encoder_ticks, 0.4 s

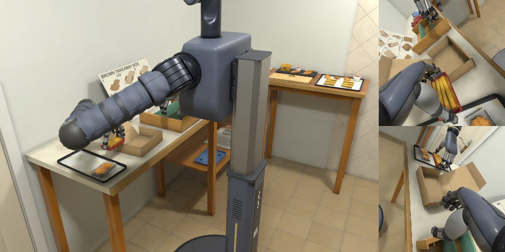R joints 29 74 -59 140 50 -42 13, 343 -167 987, 5 6 -100, 58 81 8, 53, tips 15 13 124, 21 81 125, 4 81 125, -12 82 121, -28 84 109. L joints 52 50 -71 104 92 -56 -48, 449 130 944, 0 -2 -100, -3 100 -2, 95, tips 15 14 122, 20 -96 125, 4 -96 125, -13 -96 122, -28 -92 108. Torso joints 809. Base. Camera -469 1006 1591, 47 -77 -43, -86 -51 -2
2377,2895,1379,3640,2617,1572,2192,53,15,13,124,21,81,125,4,81,125,-12,82,121,-28,84,109,2641,2620,1236,3228,3094,1416,1508,95,15,14,122,20,-96,125,4,-96,125,-13,-96,122,-28,-92,108,809,0,0,2048

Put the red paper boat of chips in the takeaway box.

2376,2895,1378,3639,2616,1574,2192,53,15,13,124,21,81,126,4,81,125,-12,81,121,-28,84,109,2651,2508,1177,3310,2897,1445,1770,80,15,-2,126,21,-88,126,4,-92,125,-12,-92,122,-28,-93,108,809,0,0,2048
